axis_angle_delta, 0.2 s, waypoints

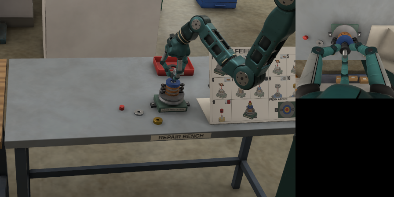R 475 -36 149, 0 0 -100, -96 -29 0, 23, tips 0 -20 152, 19 11 151, -16 9 152. Base. Camera -338 1473 1087, 44 -72 -53, -82 -57 9

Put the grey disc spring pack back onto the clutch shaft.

position: 0.0 0.0 -0.5; gripper: 0.8; thumb: 0.1 1.7 -0.8; index: -2.3 -1.6 -1.6; middle: 2.0 -0.7 -1.1
base: 0.0 0.0 0.0
